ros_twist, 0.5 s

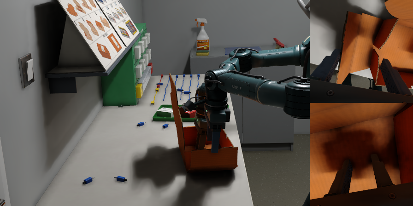R 518 5 16, 18 3 -98, 19 -98 0, 35. L 469 229 122, 9 -9 -99, 17 -98 11, 71. Base. Camera 454 1658 667, 12 -95 -28, -99 -11 -6

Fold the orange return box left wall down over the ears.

right_twist: {linear: {x: 0.000, y: 0.000, z: 0.000}, angular: {x: 0.00, y: 0.00, z: 0.00}}
right_gripper: {position: 0.035}
left_twist: {linear: {x: 0.024, y: -0.155, z: 0.054}, angular: {x: -0.36, y: -0.24, z: -0.05}}
left_gripper: {position: 0.040}
cmd_vel: {linear: {x: 0.000, y: 0.000}, angular: {z: 0.000}}
